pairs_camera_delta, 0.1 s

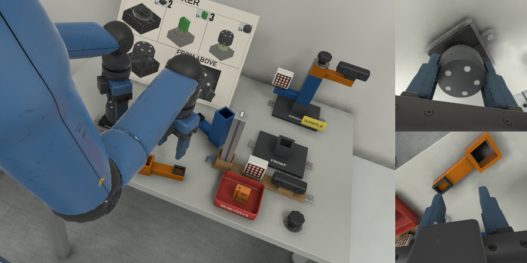R -64 35 848, -17 68 72, -77 -55 34, 50. L -218 -58 941, -17 68 71, 45 70 -56, 58. Base. Camera 1529, 17 -68 -71

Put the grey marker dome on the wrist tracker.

R: position x=+0 y=+0 z=+0 | L: position x=-1 y=+3 z=+4 rotation rx=+0.0 ry=+0.0 rz=+0.0 grip=-10 | base forward=+0 left=+0 turn_left=+0.0
